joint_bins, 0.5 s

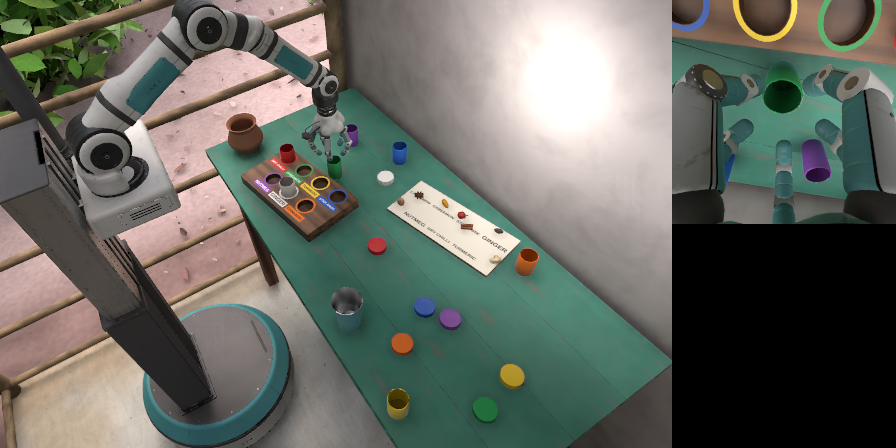R joints -6 55 84 0 41 -49, 665 67 117, 0 0 -100, 57 82 0, 64, tips 0 -40 147, 38 -12 147, 24 33 147, -23 32 146, -38 -12 147. Torso joints 890. Base. Camera 188 -1015 1123, 25 60 -76, 87 -48 -9

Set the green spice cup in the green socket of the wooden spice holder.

128 133 122 128 130 132 103 128 128 128 128 128 128 128 128 128 128 128 128 128 128 128 128 128 128 128
